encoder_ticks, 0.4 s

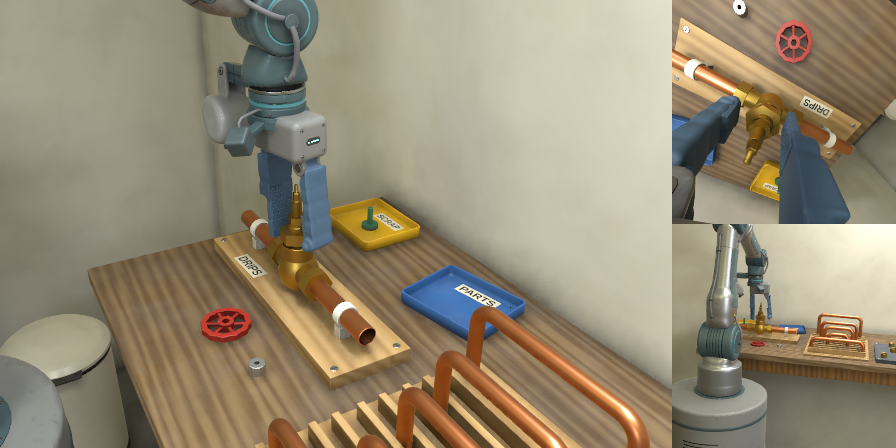R joints 3 6 115 -1 58 -15, 456 -21 94, 1 -1 -100, -22 98 -1, 53. Torso joints 38. Camera 164 -662 458, 44 77 -46, 87 -49 0
2077,2116,3359,2042,2711,1878,53,38

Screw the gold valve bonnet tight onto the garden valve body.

2108,2094,3387,2042,2706,1198,53,38
